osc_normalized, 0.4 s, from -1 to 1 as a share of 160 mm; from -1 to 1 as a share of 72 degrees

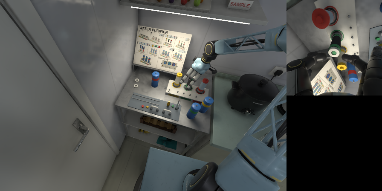R 773 41 979, 19 14 -97, -89 45 -11, 42, tips 0 -34 158, 30 120 161, 0 32 160, -30 123 159. Base. Camera 12 222 1674, 57 15 -81, 25 -97 0

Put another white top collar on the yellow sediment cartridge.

[-0.070, 0.156, 0.110, 0.025, 0.032, -0.156, 0.44, 0.000, 0.000, 0.000, 0.000, 0.008, -0.004, 0.000, 0.000, 0.000, 0.000, 0.007, -0.008, 0.000, 0.000, 0.000]
